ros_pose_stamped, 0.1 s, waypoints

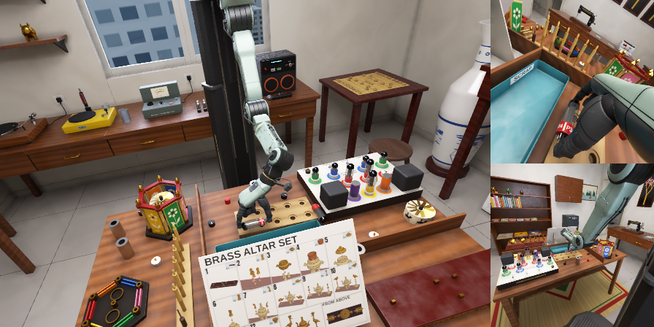R 575 -352 73, 12 -9 -99, -38 -92 4, 67, tips 19 -3 149, 19 114 150, 8 53 76, -13 51 67. Base. Camera 1174 -711 818, -71 42 -56, 56 82 -10
pose: {position: {x: 0.5752, y: -0.3524, z: 0.0732}, orientation: {x: 0.978, y: -0.194, z: 0.066, w: 0.032}}
gripper: {position: 0.0670}
thumb: {thumb_x: 0.0191, thumb_y: -0.0027, thumb_z: 0.1492}
index: {index_x: 0.0193, index_y: 0.1136, index_z: 0.1504}
middle: {middle_x: 0.0081, middle_y: 0.0532, middle_z: 0.0765}
ring: {ring_x: -0.0134, ring_y: 0.0510, ring_z: 0.0671}
base: {forward: 0.0000, left: 0.0000, turn_left: 0.000}

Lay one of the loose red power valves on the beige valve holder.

pose: {position: {x: 0.5517, y: -0.3285, z: 0.0693}, orientation: {x: 0.979, y: -0.190, z: 0.066, w: 0.037}}
gripper: {position: 0.0522}
thumb: {thumb_x: 0.0193, thumb_y: 0.0066, thumb_z: 0.1505}
index: {index_x: 0.0201, index_y: 0.1040, index_z: 0.1517}
middle: {middle_x: 0.0081, middle_y: 0.0532, middle_z: 0.0764}
ring: {ring_x: -0.0134, ring_y: 0.0510, ring_z: 0.0670}
base: {forward: 0.0000, left: 0.0000, turn_left: -0.001}
